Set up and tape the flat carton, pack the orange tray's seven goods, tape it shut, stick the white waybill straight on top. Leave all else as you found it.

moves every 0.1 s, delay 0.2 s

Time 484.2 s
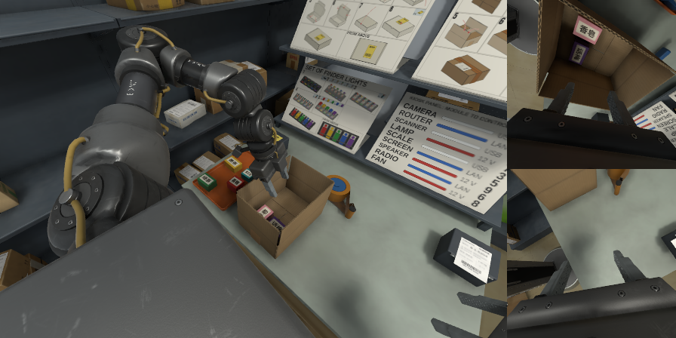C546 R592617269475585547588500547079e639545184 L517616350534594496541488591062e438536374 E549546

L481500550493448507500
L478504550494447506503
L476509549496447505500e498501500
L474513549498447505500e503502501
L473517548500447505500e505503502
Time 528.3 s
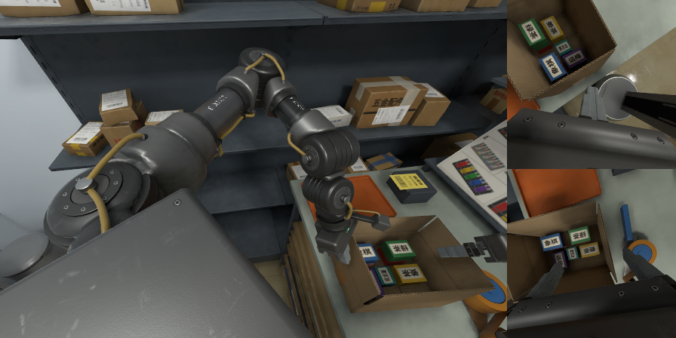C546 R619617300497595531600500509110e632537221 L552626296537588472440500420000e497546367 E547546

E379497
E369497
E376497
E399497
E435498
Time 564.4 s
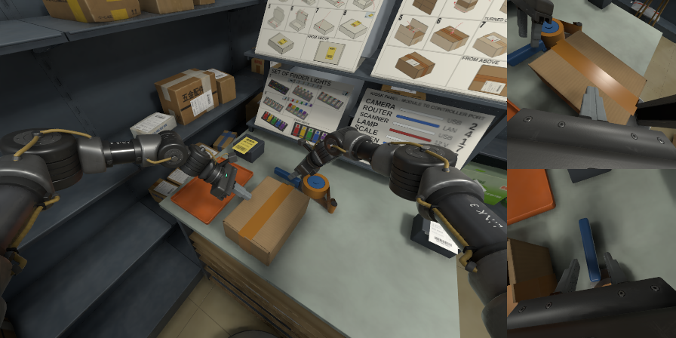C545 R541654402461586532563500578046e589571324 L495636353573567490486500401000e398565323 E500545

hold
hold
hold
B497500496
B489500486
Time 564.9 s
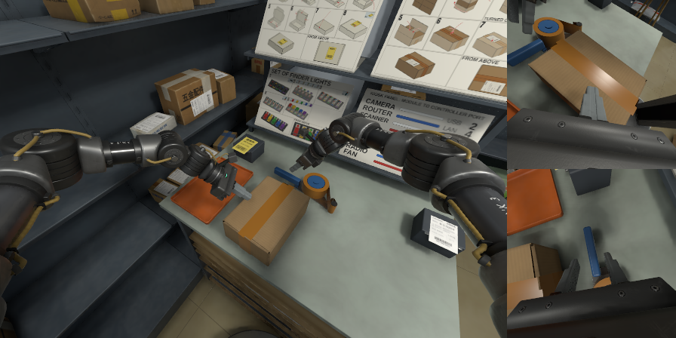C545 R542648402461586532563500578046e590568324 L495636353573567490486500401000e398565322 E500545

B476501470
R502498497500500500500e500494500 L502498497 B464501454
R504496495e501494500 L504497495 B455502442
R504495493e501498500 B449503434
L501498496 B443504427
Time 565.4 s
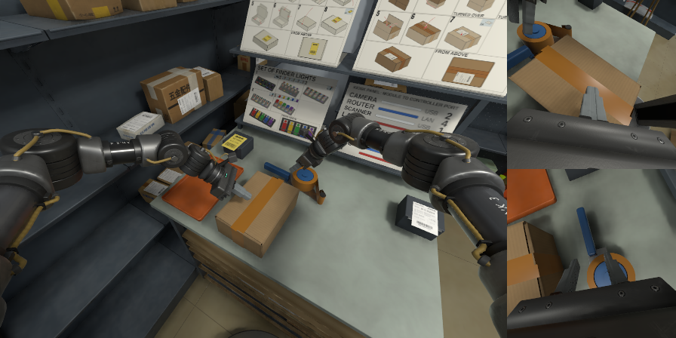C545 R542648401461587531563500578046e592567318 L496636352574567489486499401000e401565320 E500545

B443504429
B446503434
B452503441
B459502449
B470501463
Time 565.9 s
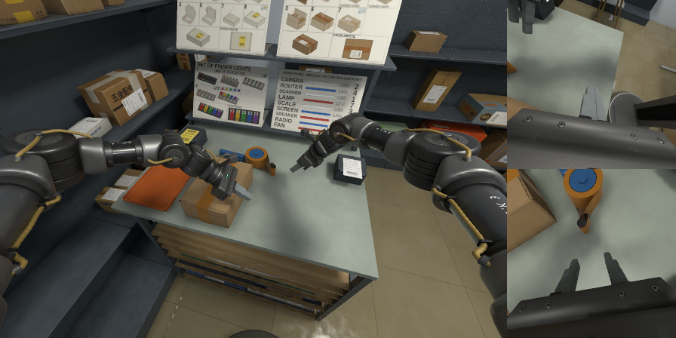C545 R542648402461586532563500578046e592568320 L496636353573567490486500401000e400565323 E500545

R498501502 B482501479
L497501503 B494500490
R495503504 L496502504 B499500491
B501500483
R502500500 L501500500 B501500472
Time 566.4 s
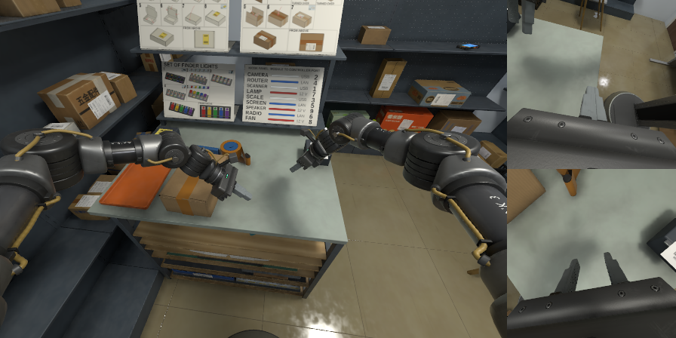C545 R542647403461586532563500578046e590568325 L495636353573567490486500401000e398565324 E500545

B500500460
R505499498 L504499498 B499500451
B500500443
B501500436
L500500501 B500500430
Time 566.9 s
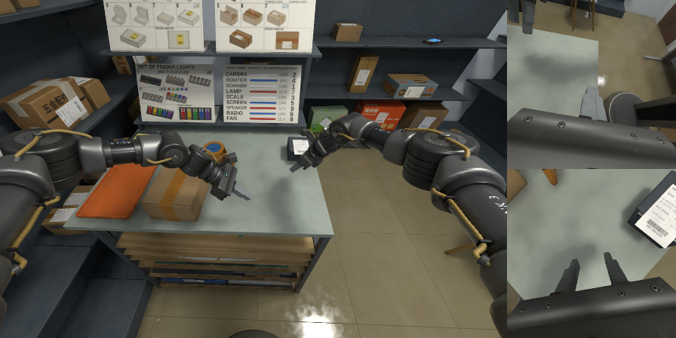C545 R542648402461587532563500578046e589568325 L496636353573567490486500401000e398565323 E500545

R501500500 B500500424
L502499499 B500500421
B500500419
L501500499500501500500 B500500418
B500500418
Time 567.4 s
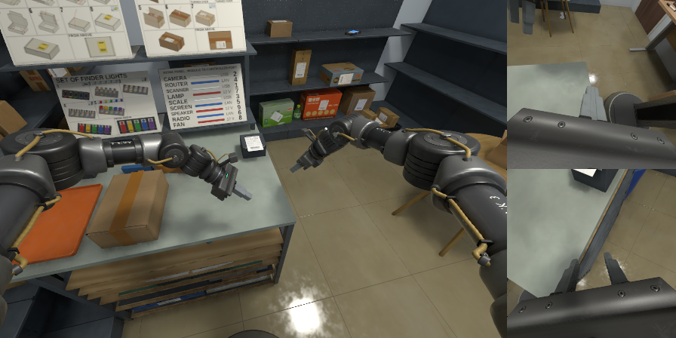C545 R542648402461587531563500578046e593568322 L496636353573567490486500401000e401565326 E500545

B500500421
B500500424
L500499499 B500500430
B500500434
B500500442
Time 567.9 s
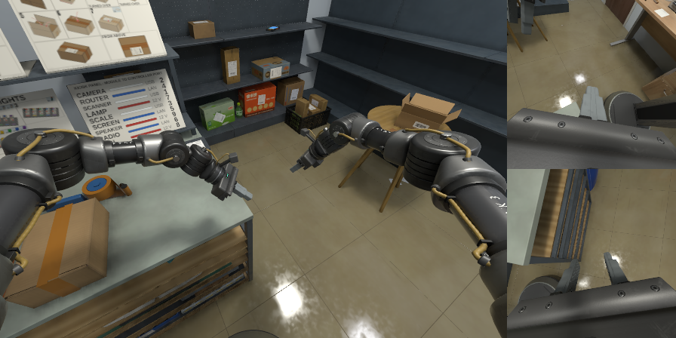C545 R542648402461586531563500578046e592568322 L496636353573567489485500401000e401565325 E500545

L499500500 B500500451
R498500500 L498500500 B500500460
B500500470
L498500500500499500500 B500500480
R498499500 B500500491
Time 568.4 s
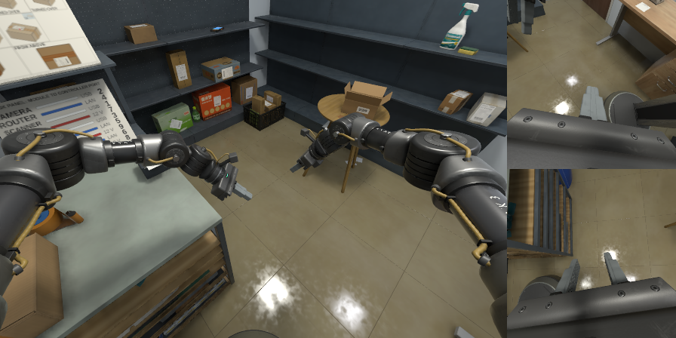C545 R542648402461586532563500578046e589568325 L496636353573567489485500401000e398565323 E500545

R497499500 L498500500
hold
hold
R501500500
hold
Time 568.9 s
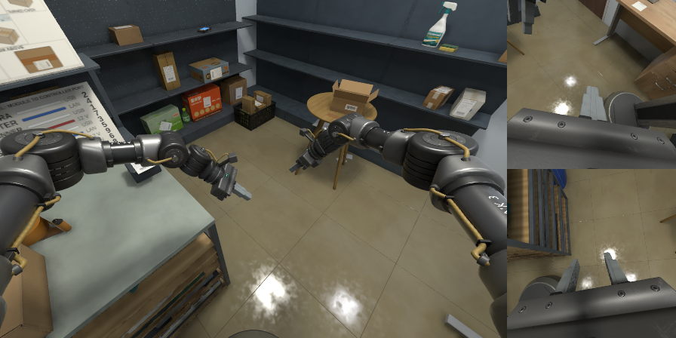C545 R541648402461587531563500578046e589568325 L496636353573567489486500401000e398565323 E500545

hold
hold
L489494520511497494500
L478488540523493488510
L467483550530491486507
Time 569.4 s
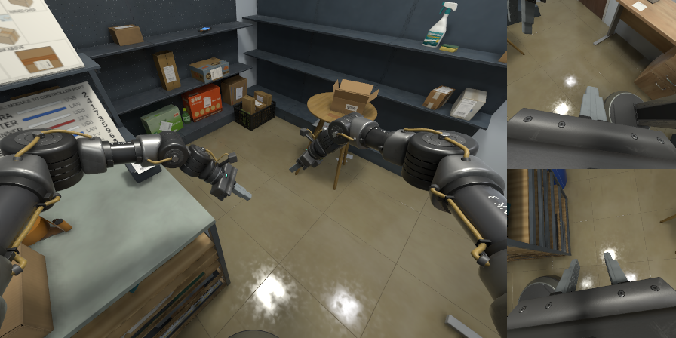C545 R541648402461586532563500578046e589568325 L495636354574567490486501401000e396566322 E500545

L463481548531490487500
L459479546531489488500
L456479542532488490500e467517473
L452477536532487492504e469513473
L448476530532486494505e472516472
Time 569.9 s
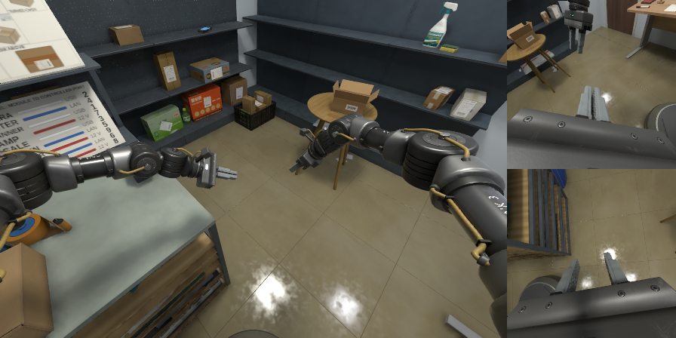C545 R542648402461587532563500578046e589568325 L479627377584544531506549413004e378573310 E500545

L444476522532485496500e473517470
L442477516532483497503
L442478507532482499500
L444481498531481500503
L447484488531480501500
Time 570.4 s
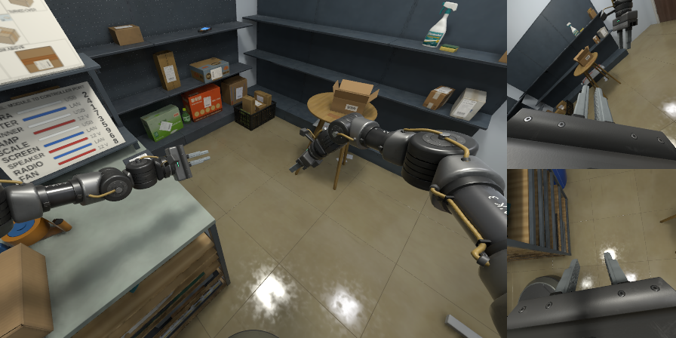C545 R542648402461587532563500578046e589568325 L455617389576514564527582450011e367579299 E500545

L450489478530479502503
L457496468527477502500e498532474
L464504460525475502504e506538476
L475516453521472501500
L483525451516469501505e528562471
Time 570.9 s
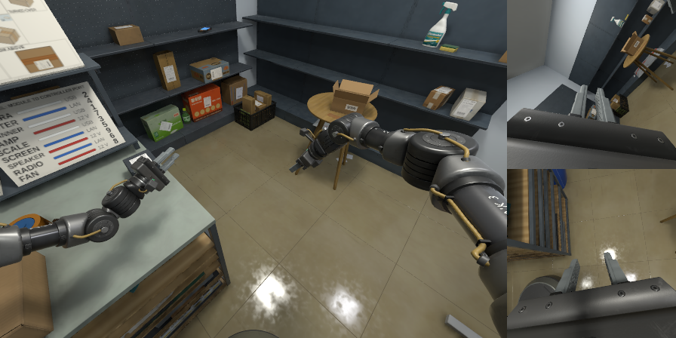C545 R542648402461587531563500578046e589568325 L427610380546475585530595511021e362595281 E500545

L494534458509468500500e541570467
L501539471503467500504e555572467
L503538495497467500500e566564476
L500534518492467500504e573552488
L490528539488470500500e572538500
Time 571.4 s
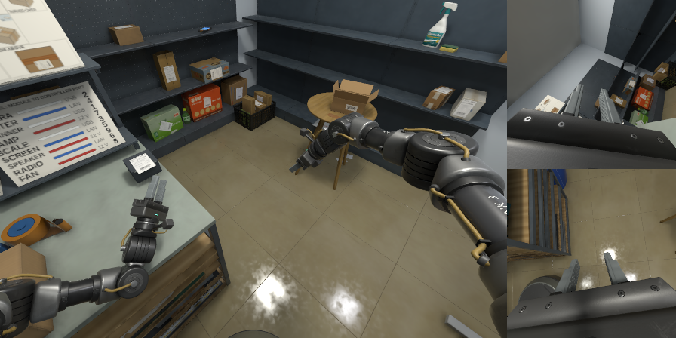C545 R542648402461586532563500578046e589568325 L422625361500460592513591540030e382626267 E500545

L479524551485473500500e566524511
L466521554483476498500e551509525
L459522551482478496505
L453524545481480494500
L451528539480481492500
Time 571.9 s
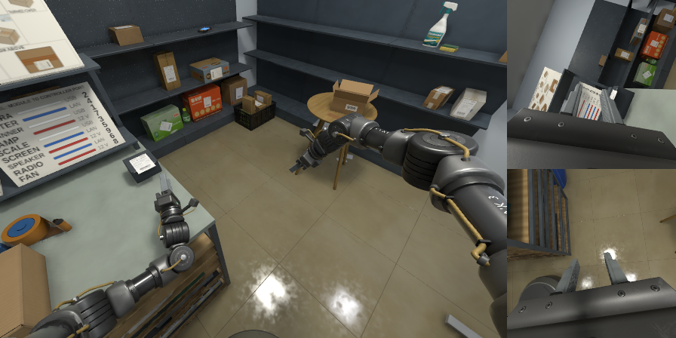C545 R541648402461586532563500578046e589568325 L411638382457480588498598521038e410636275 E500545

L450532535481483491500
L454532530483487491500
L471522519489492494500
L488510508
hold
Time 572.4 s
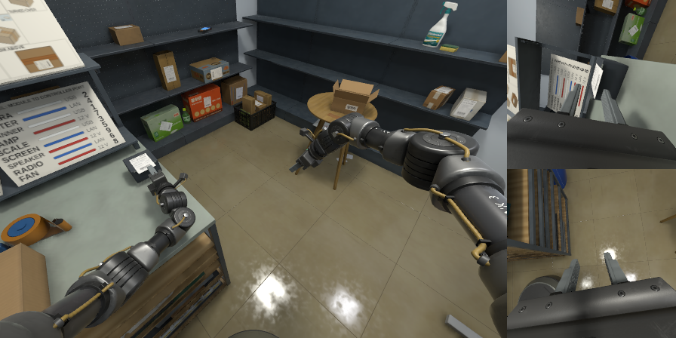C545 R541648402461587532563500578046e589568325 L390651399434509575506600494039e418629290 E500545

hold
hold
L500500500
L497500504
L492501509
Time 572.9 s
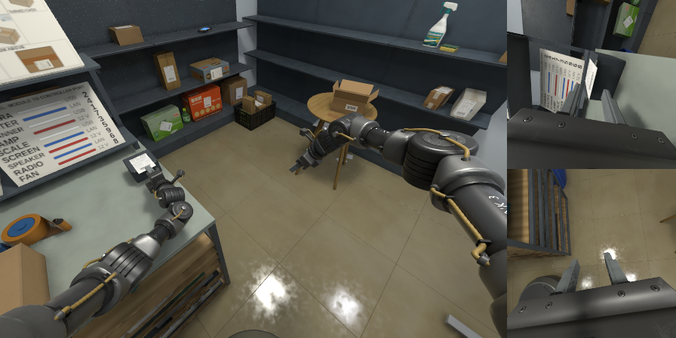C545 R541648402461586532563500578046e589568325 L387653401432514572509599490039e420627293 E500545

L490501513
L490501513
L490500512
L490500510
L493500507
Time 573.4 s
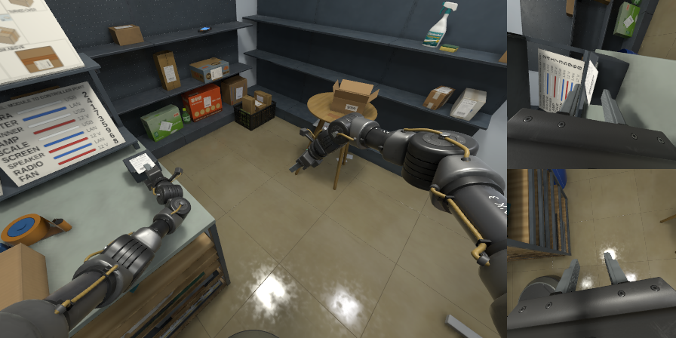C545 R541648402461587532563500578046e589568325 L383654406432514572509599490039e421622299 E500545

L496499504
hold
hold
L501500500500500500461
hold
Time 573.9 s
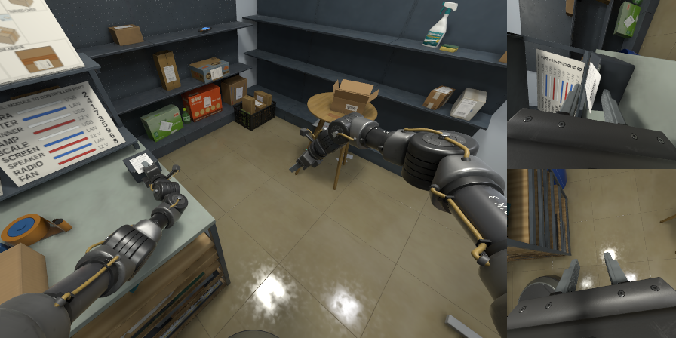C545 R541648402461587532563500578046e589568325 L380654408433514572509599490039e422620301 E500545

hold
hold
hold
hold
hold
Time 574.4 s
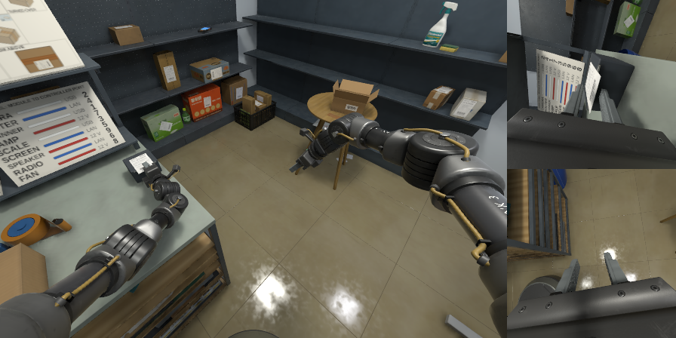C545 R541648402461587532563500578046e589568325 L381654408433514572509599490017e422620301 E500545

hold
hold
hold
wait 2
L503498496
L506496493
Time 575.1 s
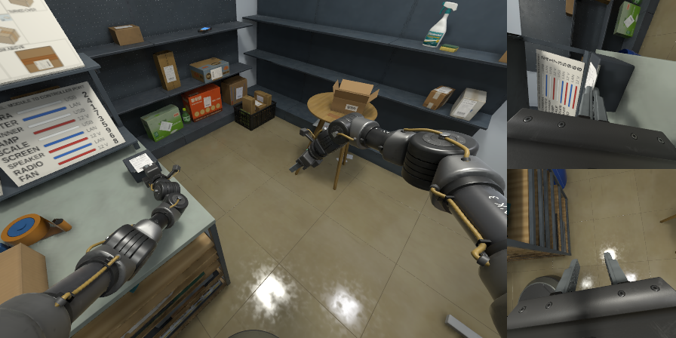C545 R541648402461587532563500578046e589568325 L381654408433514572509599489000e422620301 E500545

L509496490
L509494490
L509493489
L510490488
L512486487
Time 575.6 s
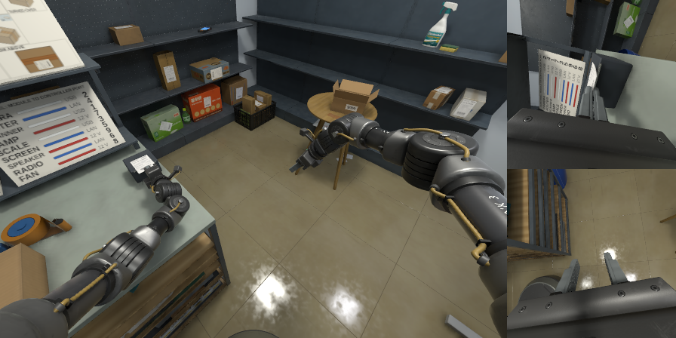C545 R541648402461586532563500578046e589568325 L384652405433514572510599489000e419625296 E500545

L513480487
L512475487
L510471488
L508466491
L505461494e489495503
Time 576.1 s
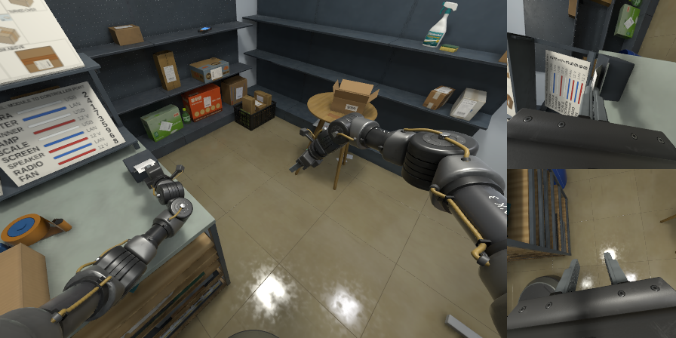C545 R541648402461586531563500578046e589568325 L390643398433514573510599489000e415628290 E500545

L504457496
L503459497
L502473498
hold
hold
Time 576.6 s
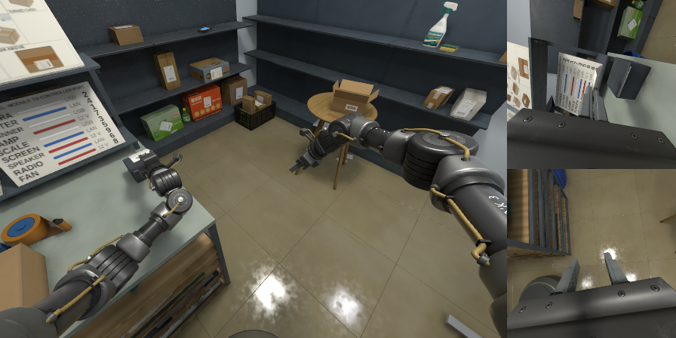C545 R541648402461586531563500578046e589568325 L393624395433514573510599489000e412626292 E500545

hold
hold
R489492480500499500477 L525500501499509500500
R478484459500497500460 L551500501498518500500
R471478446500496500460 L567500499497523500500
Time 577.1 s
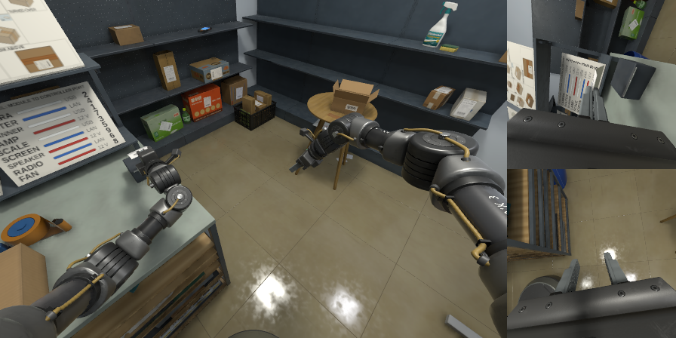C545 R541648402461587531563500578046e591567324 L393623395433514573509599490000e412626291 E500545

R473479448500496500462e524490492 L568499498497524500500e493506488
R482487467500497500500 L566500499497524500500e492504490
R491495487 L566502500497524500500e492503492
L566503500497524500500
L568502499497524500500
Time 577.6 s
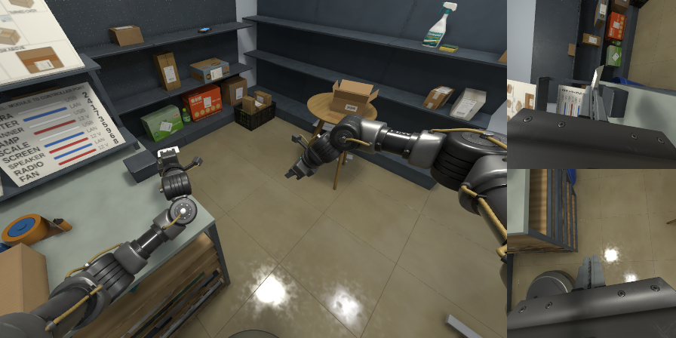C545 R530640382460586530559499581000e602564321 L425623396465518592504598482000e410630286 E500545

L569501497497524500500
L568500496497524499500
L567500496496525499500
L567501496496525500500
L567501496496525500500
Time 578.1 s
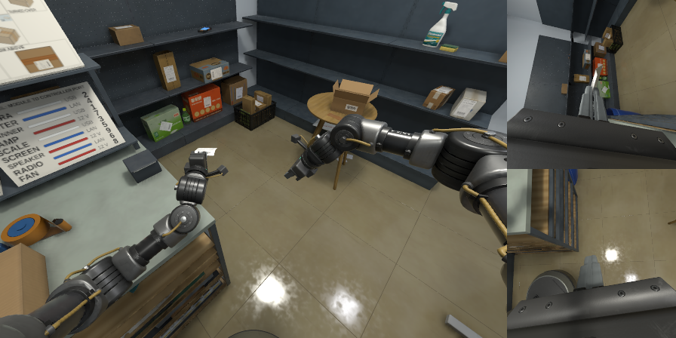C545 R530640382460587530559500581000e602564321 L458623395504523597496597477000e409630286 E500545

L567501495497524500500
L567501495497524499500
L568500494496525499500
L567501494496525500500
L561501494496523500500
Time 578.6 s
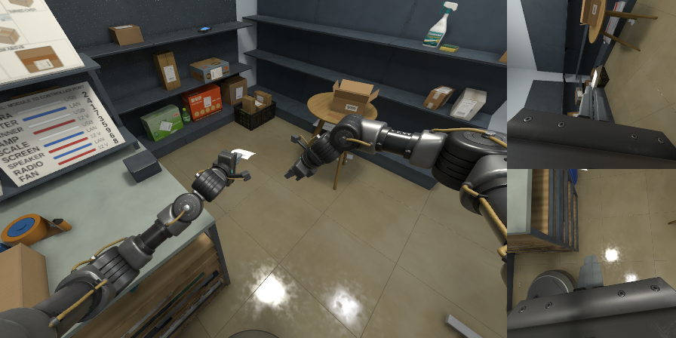C545 R530640382460587529559500581000e602564321 L492623392542528587486596476000e415626293 E500545

L540501495497515500500
hold
L502499499
R499499499
hold
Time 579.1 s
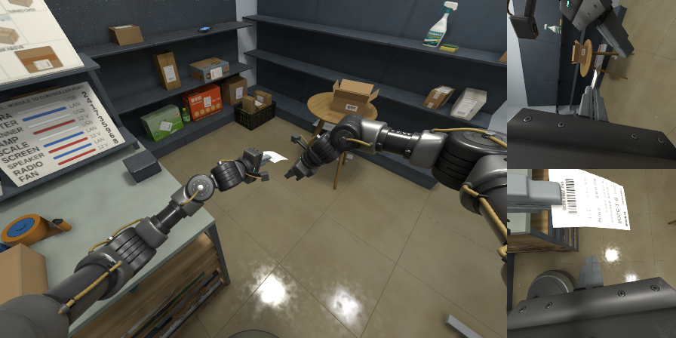C545 R530640381459587529559500581000e601564320 L512624390562531572479595477000e421621300 E500545

hold
hold
L500500501
L500500501
hold
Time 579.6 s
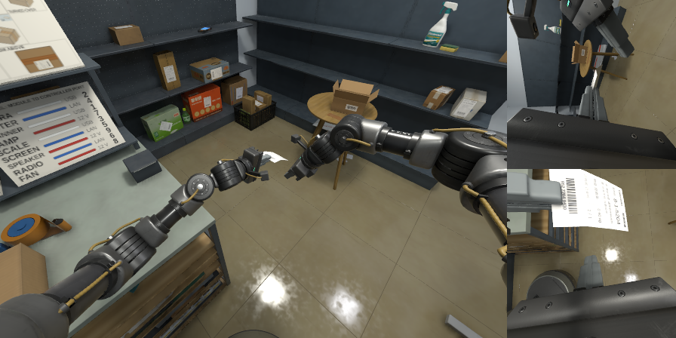C545 R530640381460587529559500581000e602564320 L512623390562531572480595476000e422621300 E500545

hold
hold
B500500504
B501500510
B503500518
B504500526
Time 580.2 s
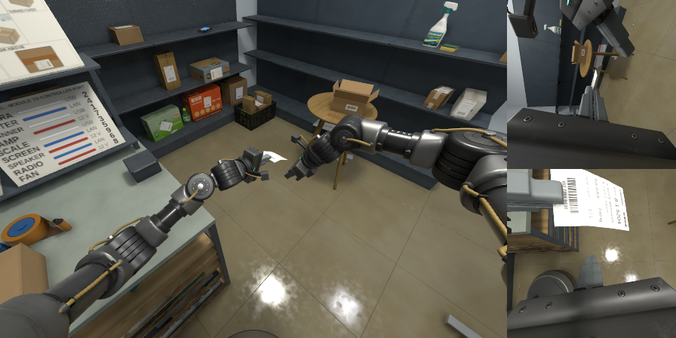C545 R530640381459587529559500581000e601564321 L512623391562531572480595476000e421621300 E500545

R498500501 L498501501 B504500534
B505500540
B507500547
R499500500 B507500552
L499500500 B508500559
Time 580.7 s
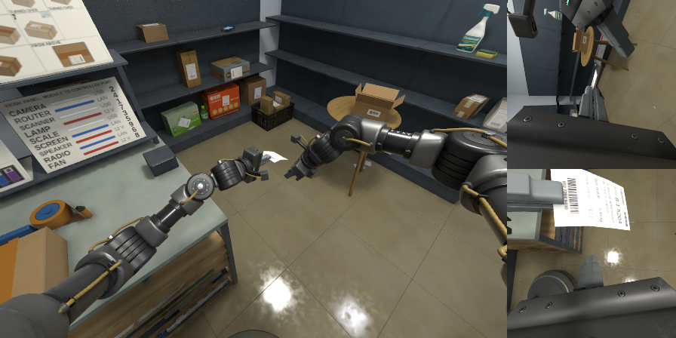C545 R529639382459587529559500581000e600564323 L512624391562531572480595476000e420621299 E500545

B509501565
R498500500 L498500500 B509501569
B510501574
B510501576
B511501579
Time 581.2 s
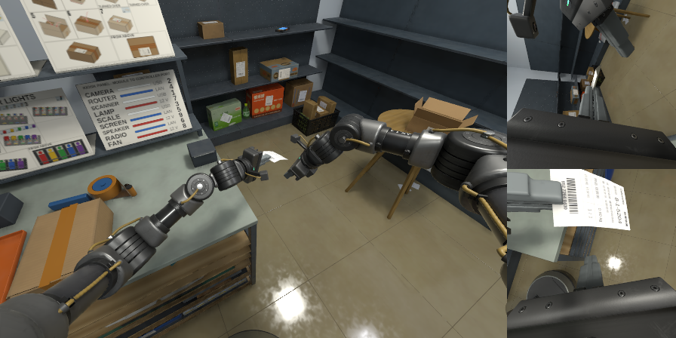C545 R529640382459587529559500581000e598564324 L512624391562531572480595476000e419621298 E500545

B511501582
B511501583
B511501584
R499499499 L499499499 B512501585
B512501585
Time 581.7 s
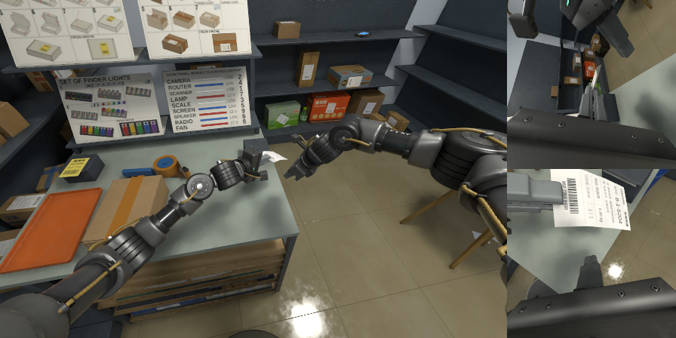C545 R529640382459587529559500581000e601564321 L512624391562531572480595476000e421621300 E500545

B511501585
B511501582
B511501582
B510501576
B510501573
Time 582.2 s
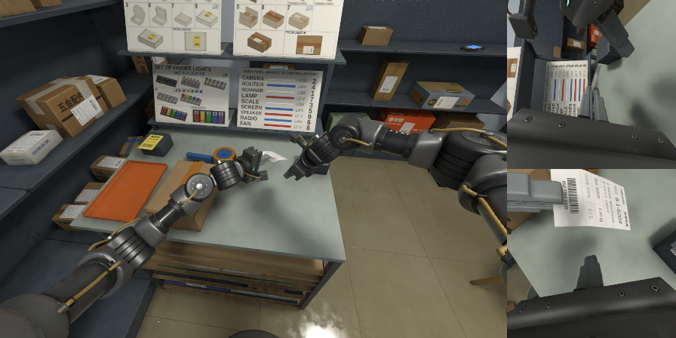C545 R529640382459587529559500581000e598564324 L512624391562531572480595476000e419621298 E500545

B509501570
B509501565
B508501559
R501499499 B507501553
B506501547
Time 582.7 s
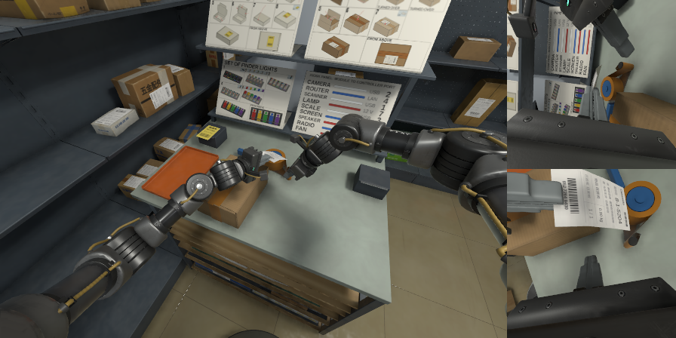C545 R529640382460587529559500581000e599564323 L512624391562531572480595476000e420621299 E500545

L502499499 B505501540
B505501533
R501500500 B504501526
B502501519
L501500500 B501501511
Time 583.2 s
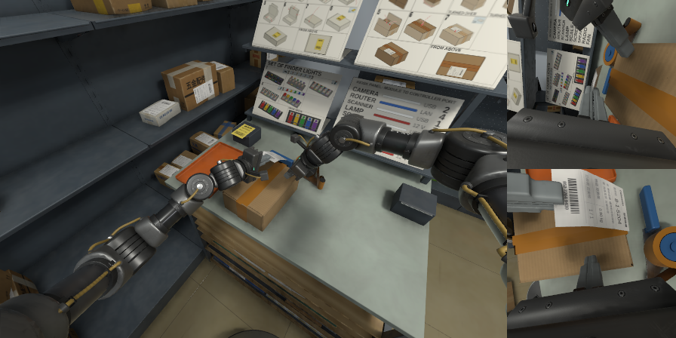C545 R529640381460587529559500581000e602564321 L512623391562531572480595476000e422621300 E500545

R502499498 L502499499
hold
hold
hold
hold
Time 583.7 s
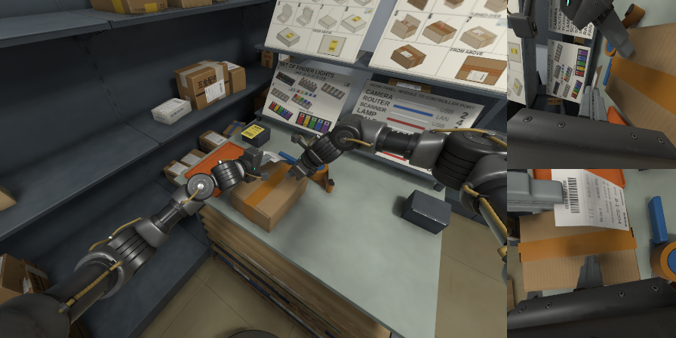C545 R530640381460587529559500581000e602564321 L512623391562531572480595476000e422621300 E500545

L493510498499500501500 B500500500
L487520495497499502500
L484526491496499503500
L487523489497500503500
L489519488498500502500
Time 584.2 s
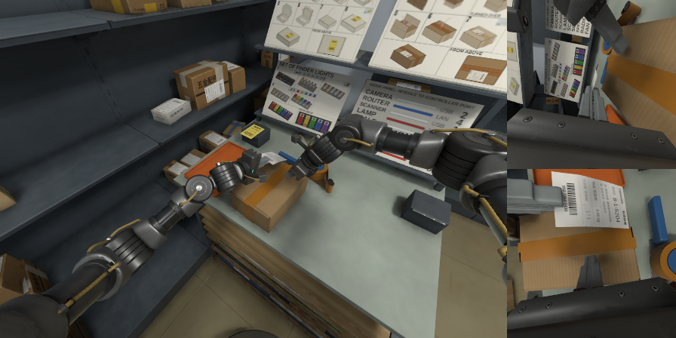C545 R530640381459587529559500581000e602564321 L509629389561534571478594474000e419623298 E500545

L489516487
L490511487
L489510487
L489509487
R497500502 L490509488
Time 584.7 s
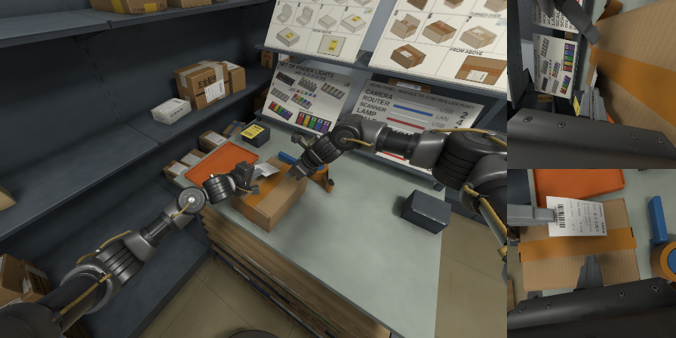C545 R530640381459587529559500581000e602564321 L503637383560537571476593471000e413626292 E500545

R481500514 L494505492
R464501527
R455503534
R458505532
R472508520
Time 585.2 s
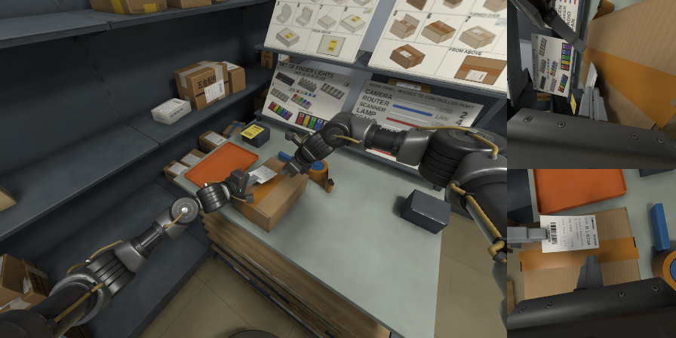C545 R521640389459587529558500581000e587565326 L500640379560537571476593472000e410628289 E500545

R487511509
R498514503
R501514501 L501499500
R501510501500499500500
hold
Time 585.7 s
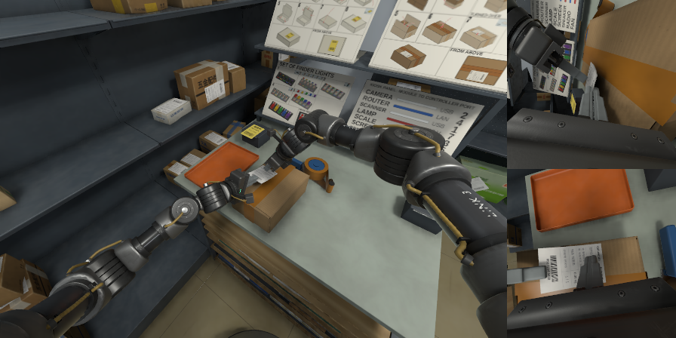C545 R511645396459587529559500581000e574568328 L500640380560537571476593472000e410628289 E500545

hold
hold
hold
L500500500500500500510
L499500500500500500508
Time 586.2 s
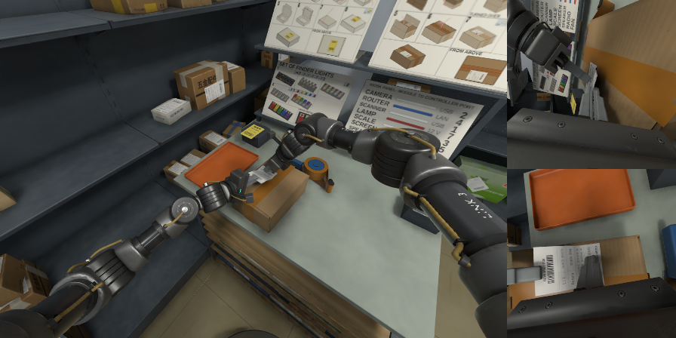C545 R511646396459587529558500582000e574569328 L500640380560537571476593472000e410628289 E500545

hold
hold
L500500500
hold
L500500500500500500506
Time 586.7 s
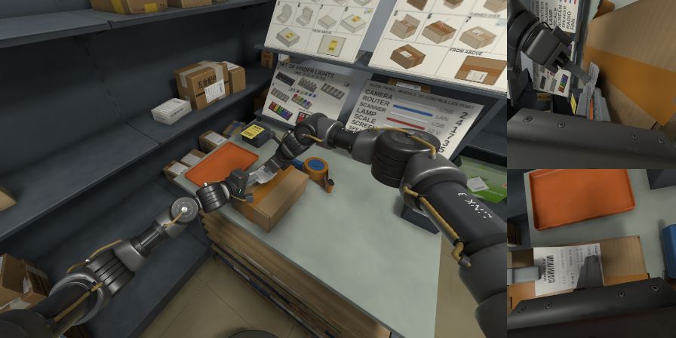C545 R511646396459587529558500582000e574569328 L500639380560537571476593472006e410628289 E500545

hold
hold
hold
L498499498
L493497493
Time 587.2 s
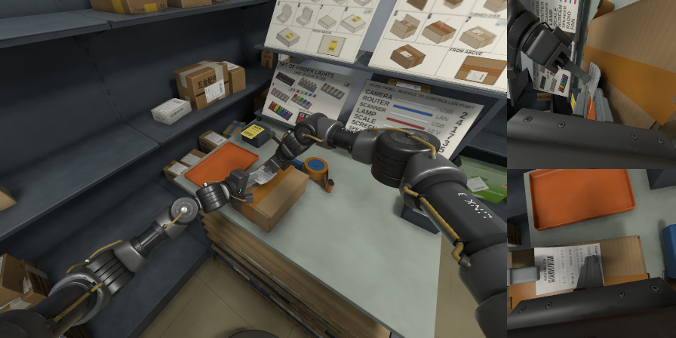C545 R511646396459587529558500582000e574569328 L500639380560537571476593472012e410628289 E500545

R500502500 L486493488
R500500500 L479488485
R499497498 L468481485500500500504
R497493496 L456474488
R494491492 L447470495500500500518
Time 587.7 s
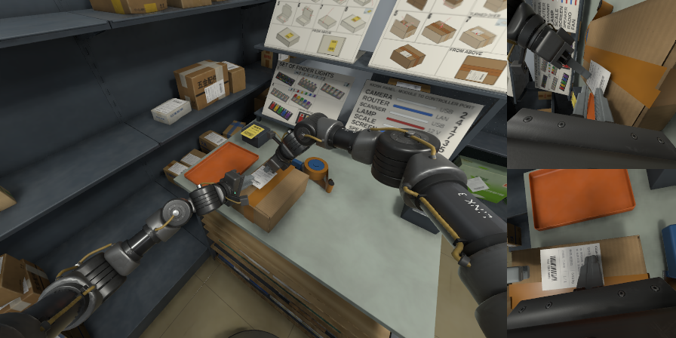C545 R511646396459587529558500582000e574568328 L493636374560537571476593472012e401627285 E500545

R489493487 L442470505
R487497485e503498500 L445475512500500500510
R488500487e501500500 L452479514
R492505491e501501499 L467485510
R496510494 L485493504
